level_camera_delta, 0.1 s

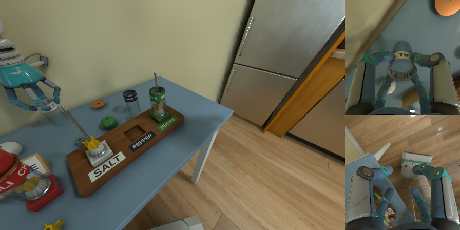R 355 6 222, 0 100 -1, -40 -1 -91, 49, tips 0 -31 123, 32 0 123, 0 31 123, -32 0 123. L -416 225 305, 0 100 -1, 73 0 68, 42, tips 0 27 123, 27 0 123, 0 -28 123, -28 0 123. Base. Head -13 42. Camera 1130, 0 67 74, 100 0 0

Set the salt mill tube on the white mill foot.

R500500500500500500501t500500500i500500500m500500500r500500500 L501491500500500500485t500489496i485500494m500517494r516500494 B500500500 E500499
